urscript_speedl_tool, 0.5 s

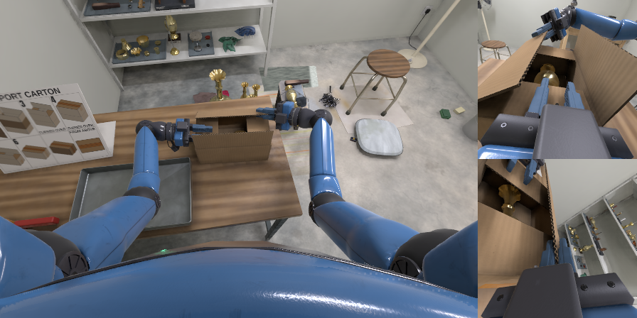R 81 651 551, -88 28 39, -2 -83 55, 9. L -112 678 472, 99 15 4, 4 0 -100, 30. Base. Head 0 62. Camera 806, 0 88 47, 100 0 0

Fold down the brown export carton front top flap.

speedl(in_tool([-0.007, 0.006, -0.007, 0.03, 0.13, 0.03]), a=5) # right
rq_move(230) # right
speedl(in_tool([0.000, 0.000, 0.000, 0.00, 0.00, 0.00]), a=5) # left
rq_move(173) # left
set_base([0.000, 0.000, 0.000])
set_head([0.00, 0.00])
